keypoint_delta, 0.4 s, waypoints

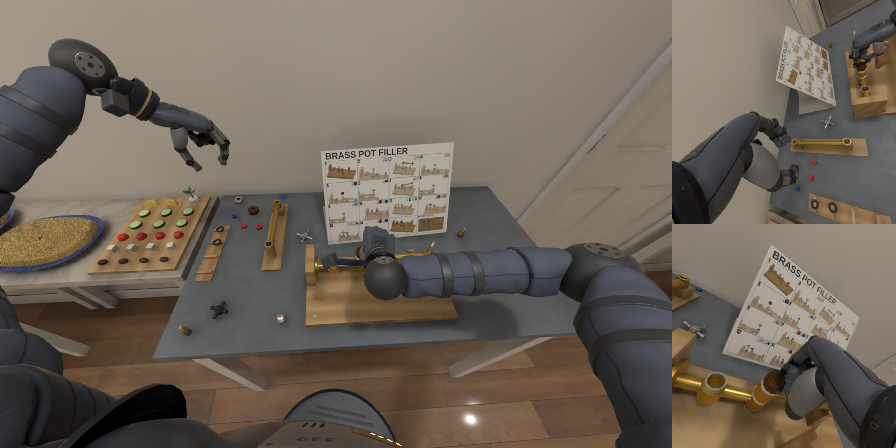R 81 495 359, -3 94 34, 17 -33 93, 0, tips 21 44 80, 16 56 127, 6 44 75, -10 40 66, -22 39 60. L -297 289 463, 0 100 0, -81 0 -58, 39, tips 15 -19 124, 24 -74 125, 6 -74 125, -10 -40 66, -21 -39 60. Base. Camera 609, 0 74 68, 100 0 0

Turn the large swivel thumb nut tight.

R498500467500501499500501499t501501501i501489497m500500500r500500500l500500500 L501499498495499497503499502t500500500i500500500m500500500r500500500l500500500 B500500500
